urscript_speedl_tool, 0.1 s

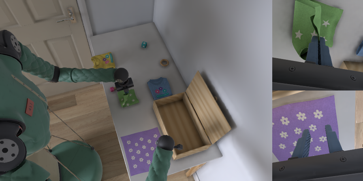R 140 1285 328, 0 100 0, 29 0 -96, 31. L -73 1279 747, 10 99 4, 95 -11 30, 2. Base. Camera 2155, -1 86 51, 100 1 0

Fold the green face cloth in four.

speedl(in_tool([0.000, 0.000, 0.000, 0.00, 0.00, 0.00]), a=5) # right
rq_move(182) # right
speedl(in_tool([-0.002, 0.053, 0.040, 0.28, 0.02, 0.00]), a=5) # left
rq_move(255) # left
set_base([0.000, 0.000, 0.00])
